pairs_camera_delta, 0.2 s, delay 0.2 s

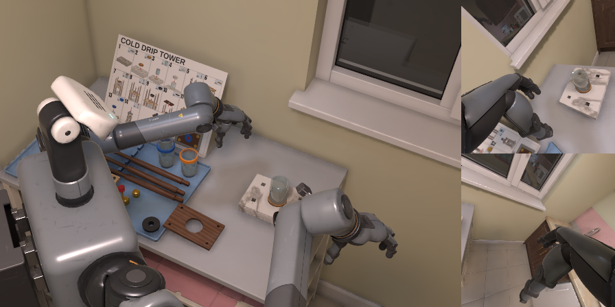R 251 194 1262, -3 69 72, 92 -27 30, 96, tips 17 -13 122, 29 106 123, 6 107 125, -18 107 121. L 6 -46 1851, -2 68 73, -85 38 -38, 72, tips 17 -2 124, 28 -90 125, 6 -91 125, -13 -40 67. Base. Camera 2315, 3 -69 -72

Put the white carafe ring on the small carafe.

R: position x=+0 y=+0 z=+0 rotation rx=+0.0 ry=+0.1 rz=+0.0 | L: position x=-86 y=-25 z=+33 rotation rx=+0.0 ry=-5.2 rz=-4.9 grip=+1 thumb thumb_x=+0 thumb_y=+0 thumb_z=+0 index index_x=+0 index_y=+0 index_z=+0 middle middle_x=+0 middle_y=+0 middle_z=+0 ring ring_x=+0 ring_y=+0 ring_z=+0 | base forward=+0 left=+0 turn_left=+0.0
